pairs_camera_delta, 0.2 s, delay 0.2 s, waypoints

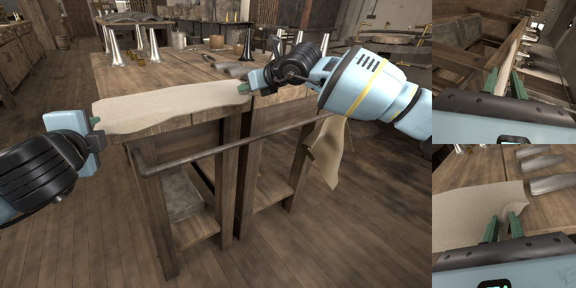R 92 -177 637, -45 0 89, 85 -31 43, 24. L -259 -32 440, -19 -32 93, -4 -94 -33, 28. Camera 1079, 0 -83 -55

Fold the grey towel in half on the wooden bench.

R: position x=+8 y=-6 z=+1 rotation rx=+0.0 ry=+0.2 rz=+0.2 | L: position x=+0 y=+2 z=+1 rotation rx=-0.1 ry=+0.0 rz=+0.0 grip=+28
